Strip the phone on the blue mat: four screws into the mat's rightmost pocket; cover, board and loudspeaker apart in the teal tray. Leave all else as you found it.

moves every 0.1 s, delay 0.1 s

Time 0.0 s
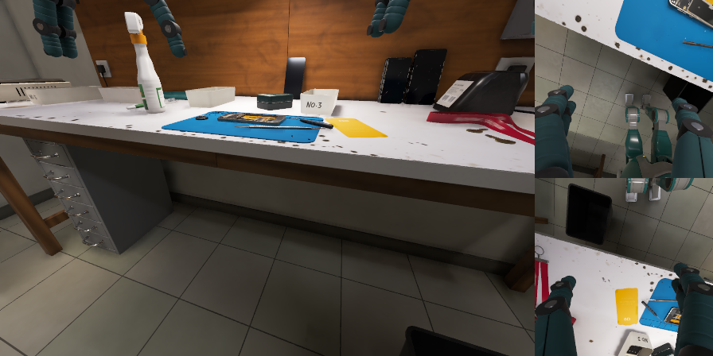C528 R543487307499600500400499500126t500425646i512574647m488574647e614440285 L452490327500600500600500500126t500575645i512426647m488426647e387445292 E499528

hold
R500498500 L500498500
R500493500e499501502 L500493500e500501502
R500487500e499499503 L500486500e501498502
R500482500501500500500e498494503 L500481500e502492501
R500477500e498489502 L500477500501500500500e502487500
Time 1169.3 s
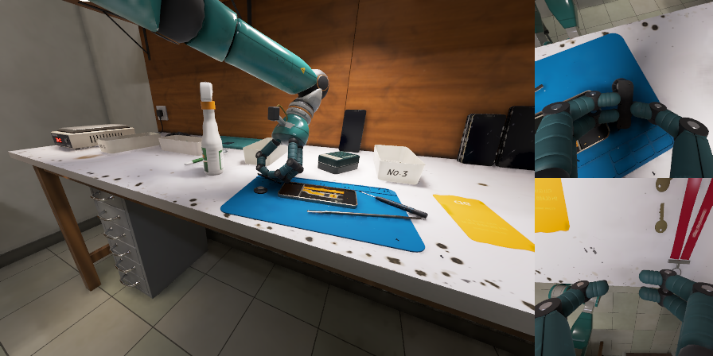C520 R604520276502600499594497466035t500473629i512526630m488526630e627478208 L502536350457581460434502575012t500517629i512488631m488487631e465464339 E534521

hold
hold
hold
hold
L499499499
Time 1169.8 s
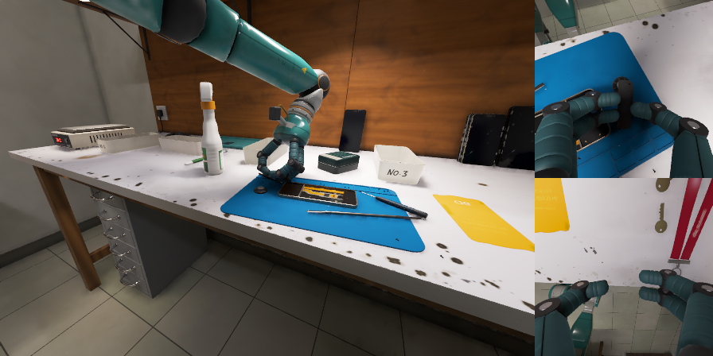C520 R604520276502600499594497466035t500473629i512526630m488526630e627478208 L502536350457581460434502575012t500517629i512488631m488487631e466464339 E534521

L497498498
L496495497
L495493496500501500500
L493495498500505500500
L492498501500509500500
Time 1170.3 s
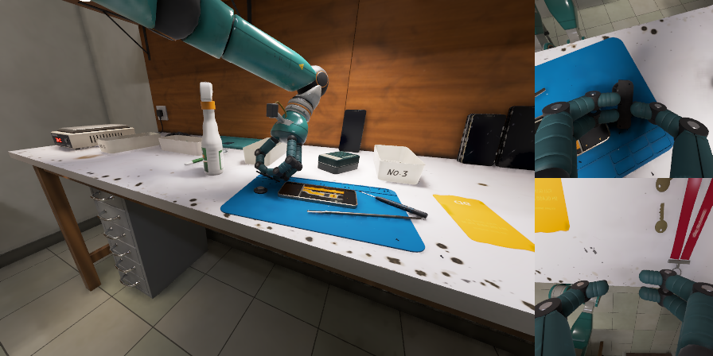C520 R604520276502600499594498466035t500473629i512526630m488526630e627478207 L500534349457581460434502575012t500517629i512488631m488487631e463463339 E534521

L491500502499511500500
L490500502500511500500
L490500502500511500500
L491500502500511500500
L491501502500511500500
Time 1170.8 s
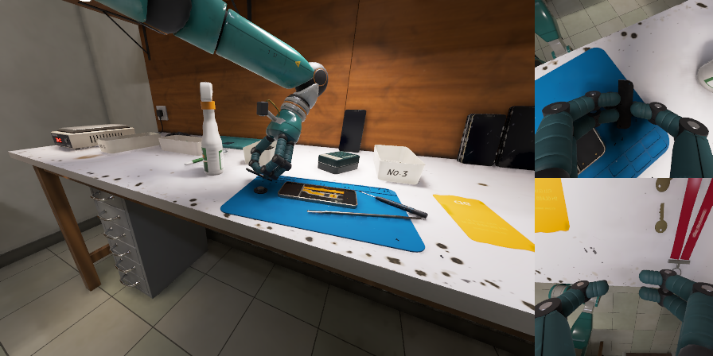C520 R604520276502600499594498466035t500473629i512526630m488526630e627478207 L495534350450581469450502586012t500517629i512488631m488487631e460461340 E534521

L491501502500511500500
L490500502500511500500
L491500501500510500500
L495500501500507500500
hold
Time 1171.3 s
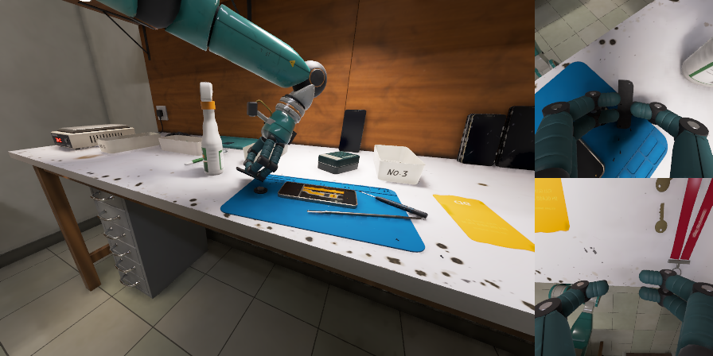C520 R604520276502600499594498466035t500473629i512526630m488526630e627478208 L490534352445581480468502595012t500517629i512488631m488487631e456459340 E534521

L500500500
hold
hold
L500500502500505500500
L500500505500511500500
L500500506500514501500
